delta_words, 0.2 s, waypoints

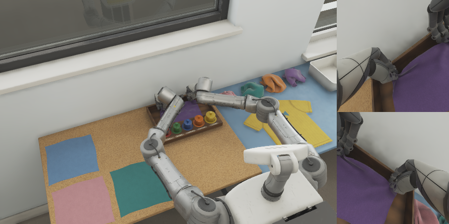R 117 1299 1309, 0 100 0, -38 0 93, 0, tips 20 57 129, 25 68 135, 6 60 134, -11 64 131. L -50 1299 1254, 0 100 0, 33 0 -94, 0, tips 17 -42 135, 23 -55 136, 5 -51 134, -11 -56 132. Base. Camera 1338, -1 73 68, 100 2 0

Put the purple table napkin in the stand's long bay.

R up 1 open 28t495470505i500506501m501514502r500510500 L right 1 up 1 near 4 open 19t498511499i502483501m501484502r500489500 B500500500
